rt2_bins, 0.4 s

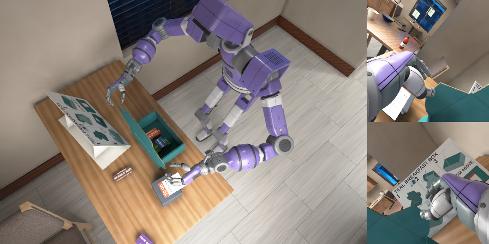R 600 -228 203, 48 84 -26, 87 -50 0, 32, tips 15 23 124, 21 70 125, 4 70 125, -13 71 122. L 600 222 203, 49 -83 -26, -86 -50 -1, 32, tips 15 -24 124, 21 -71 125, 4 -71 125, -12 -71 122. Base. Camera 769 497 1291, -30 -35 -89, -78 62 2

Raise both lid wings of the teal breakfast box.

0 129 141 128 128 128 128 195 128 132 128 128 125 128 128 125 128 128 124 128 129 118 127 128 128 128 193 128 124 128 128 131 128 128 132 128 128 132 128 128 128 128
